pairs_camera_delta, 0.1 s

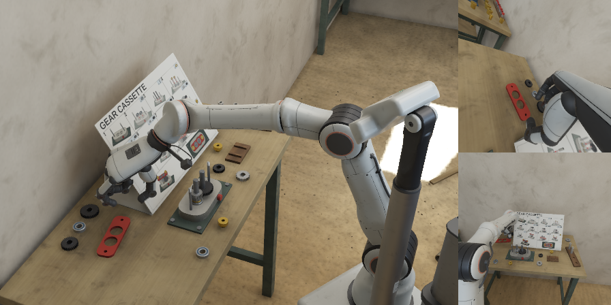R -269 133 1713, -13 74 66, -94 13 -33, 33, tips 22 29 161, 22 105 162, 9 62 105, -14 57 94, -30 56 85. Base. Camera 1246, -1 -79 -62

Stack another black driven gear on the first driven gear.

position x=-51 y=+5 z=+19 rotation rx=+6.5 ry=+0.5 rz=+4.1 thumb thumb_x=+0 thumb_y=+0 thumb_z=+0 index index_x=+1 index_y=+0 index_z=+0 middle middle_x=+0 middle_y=+0 middle_z=-1 ring ring_x=+0 ring_y=+1 ring_z=-1 little little_x=+0 little_y=+0 little_z=+0 | base forward=+0 left=+0 turn_left=+0.0
